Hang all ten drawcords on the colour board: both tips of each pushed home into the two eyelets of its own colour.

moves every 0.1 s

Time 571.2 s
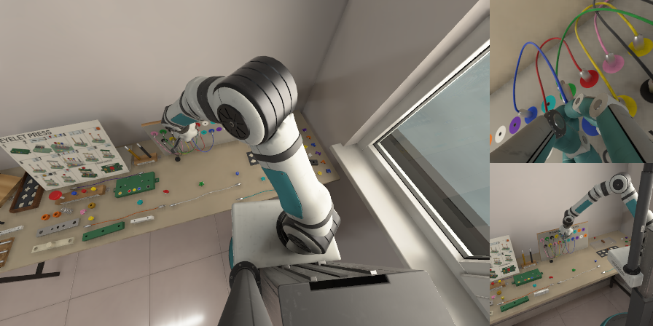C561 R432658376488589544475455586029t500528600i501501641m512516646r488516646l491501644e504541299

hold
hold
hold
hold
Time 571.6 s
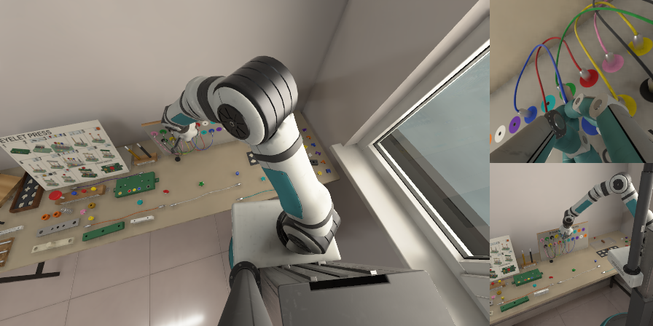C561 R431657376488589544475455586029t500528600i501501641m512516646r488516646l491501644e504541299

hold
hold
hold
hold
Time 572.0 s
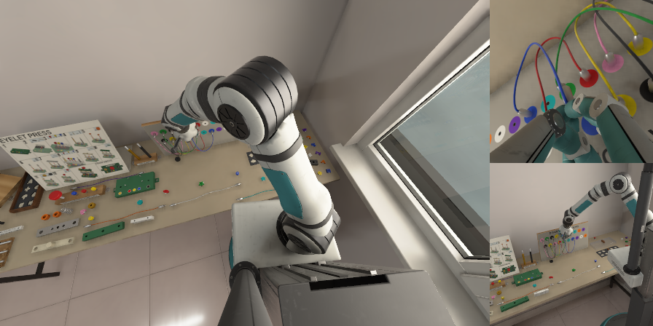C561 R431657376488589544475455586029t500528600i501501641m512516646r488516646l491501644e504541299

hold
hold
hold
hold
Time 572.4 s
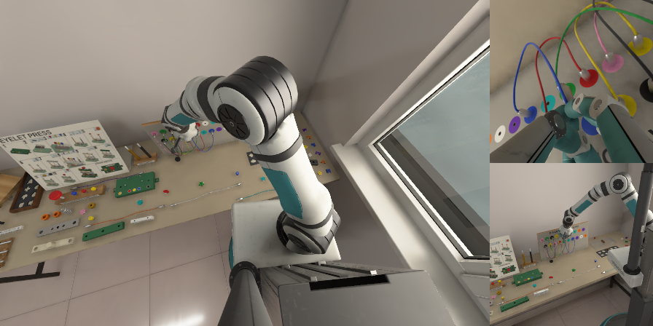C561 R431657376488589544475455586029t500528600i501501641m512516646r488516646l491501644e504541299

hold
hold
hold
hold
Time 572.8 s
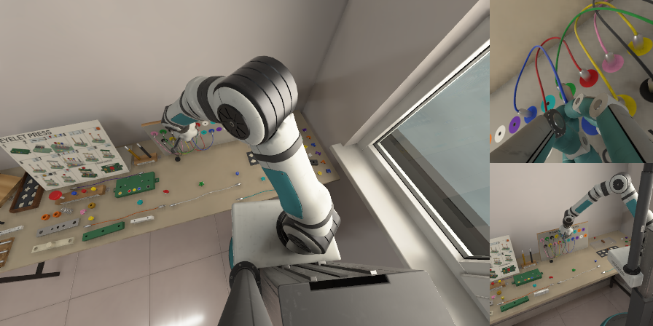C561 R431657376488589544475455586029t500528600i501501641m512516646r488516646l491501644e504541299

hold
hold
Rm505507500r495507500
hold
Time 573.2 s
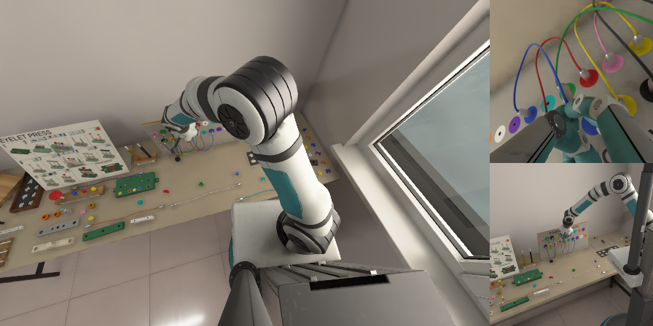C561 R431657376488589544475455586031t500528600i501501641m513517646r487517646l491501644e504541299

hold
hold
hold
hold
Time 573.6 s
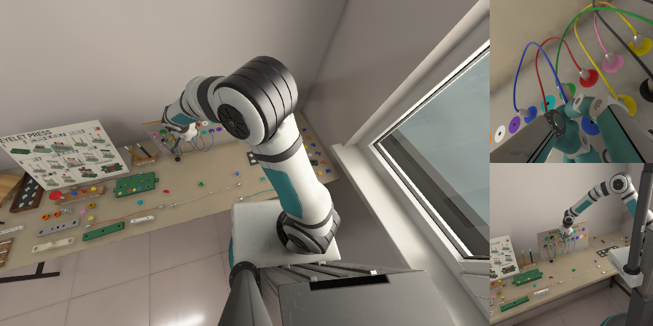C561 R431657376488589544475455586040t500528600i501501641m517523646r483523646l491501644e504541299

hold
hold
hold
hold
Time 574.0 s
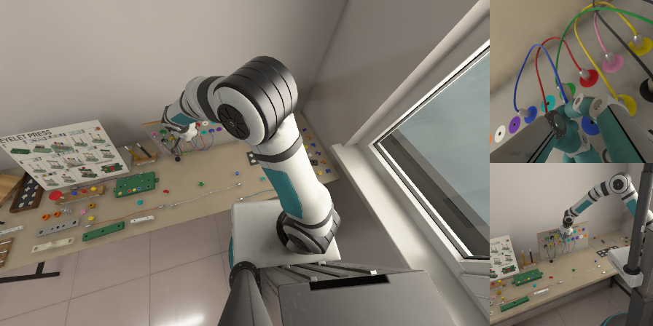C561 R431657376488589544475455586040t500528600i501501641m517523646r483523646l491501644e504541299

hold
R501499497
R504499489
R506501480499500500500
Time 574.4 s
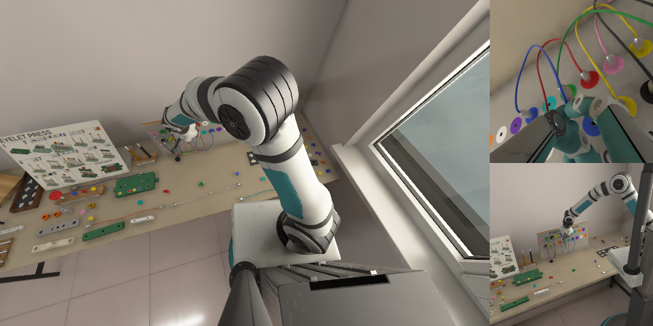C561 R432658374488589544475455586041t500528600i501501641m517523646r483523646l491501644e505540297

R508510476496500499500
R509521477493500498500
R506531486490500498500
R503538496488500497500
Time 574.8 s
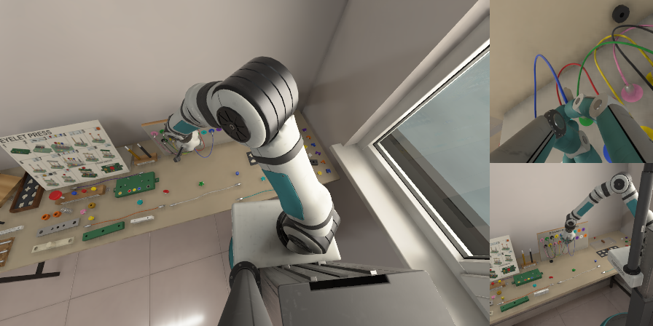C561 R435666366490593535474464589041t500528600i501501641m517523646r483523646l491501644e503541298

R503541501487500497500
R503540501488500497500
R503538500489500497500
R503537499490500498500
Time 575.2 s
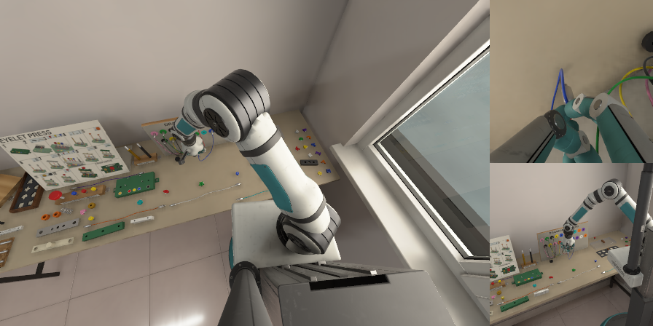C561 R436685366495598517473482595041t500528600i501501641m517523646r483523646l491501644e496552308

R502530498493500499500
R502522496496500499500
R503513493497500499500
R503508491497500500500
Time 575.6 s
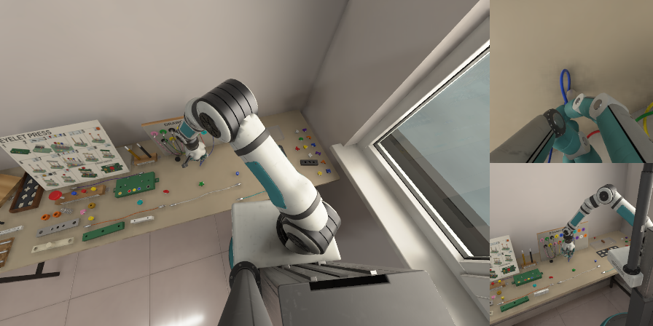C561 R437696364498600509472491596041t500528600i501501641m517523646r483523646l491501644e492559313

R504507490497500500500
R504507489498500499500
R503506489498500499500
R503506489497500499500
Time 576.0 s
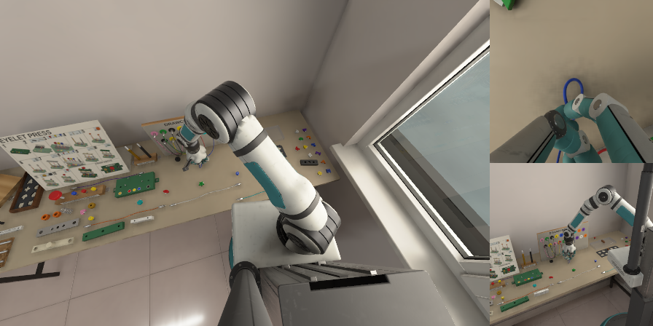C561 R438699360499600505472495596041t500528600i501501641m517523646r483523646l491501644e491560313

R504506489
R504506490498500500500
R504505490
R504504491499500500500
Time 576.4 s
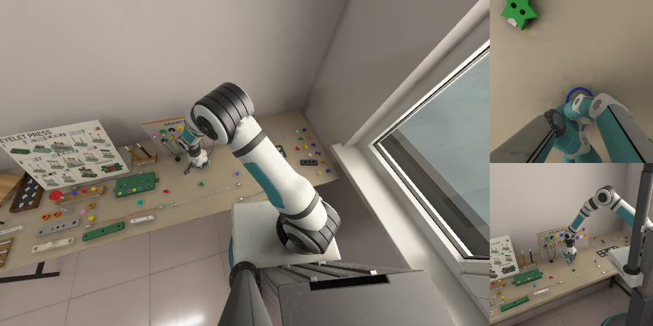C561 R439702355499600502472498596041t500528600i501501641m517523646r483523646l491501644e490561313

R502502494
R501500497
hold
hold
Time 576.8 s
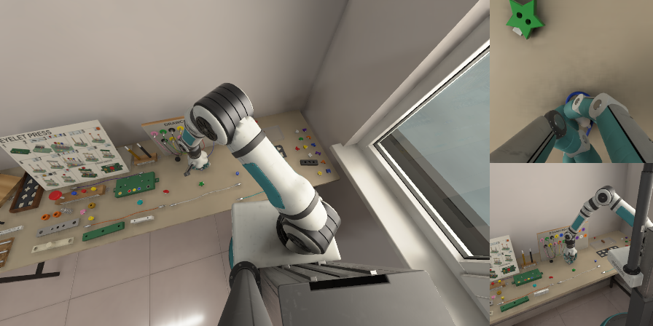C561 R439703354499600501472498596041t500528600i501501641m517523646r483523646l491501644e490561312

hold
Ri513495505l494494502
hold
Ri514495506
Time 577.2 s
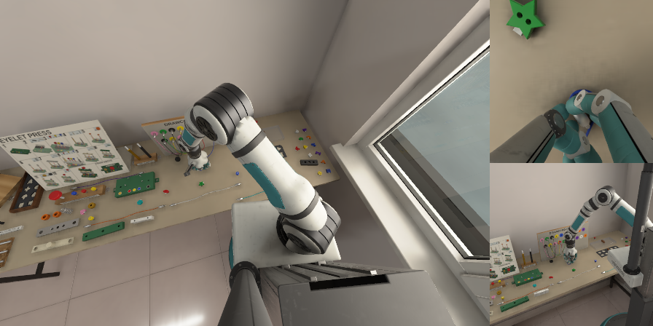C561 R439703354499600501472498596041t500528600i508498643m517523646r483523646l488497645e490561312

hold
hold
hold
Ri501500500
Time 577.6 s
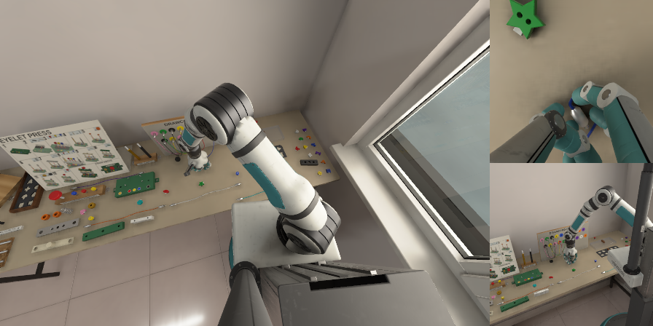C561 R439703354499600501472498596041t500528600i515495647m517523646r483523646l485495646e490561312

hold
hold
hold
R502499499500505500500
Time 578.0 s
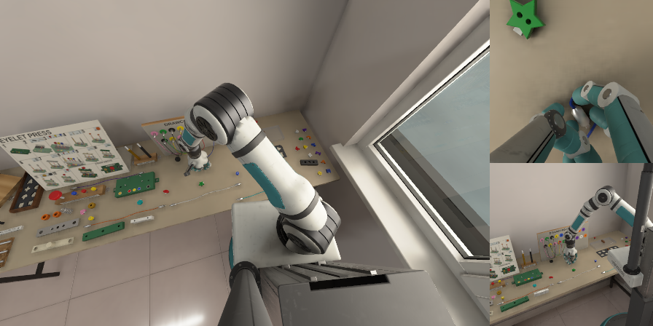C561 R439703354499600501472498596041t500528600i515495646m517523646r483523646l485495647e490561312

R502499499500509500500
R501499500501506500500
hold
R501499499
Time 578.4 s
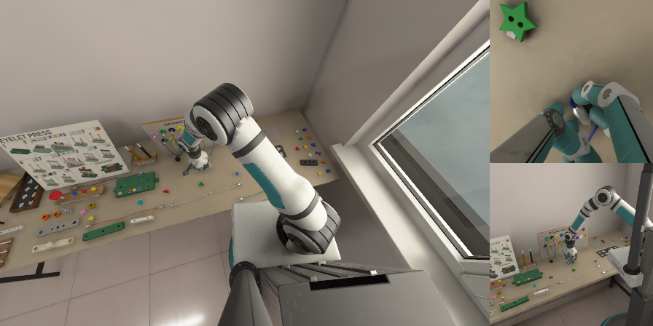C561 R440703354500600502480498598041t500528600i515495646m517523646r483523646l485495647e490561312

hold
Rm494492501r506492501
hold
Rm493492500r507491500
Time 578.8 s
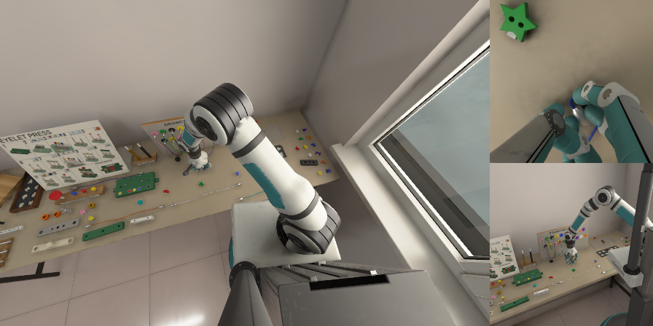C561 R440703354500600502480498598031t500528600i515495646m513517648r487517648l485495647e490561312

Rm496495499r504495499
Rm494494498r505494498
Rm492493496r507494496
Rm490493495r509494495
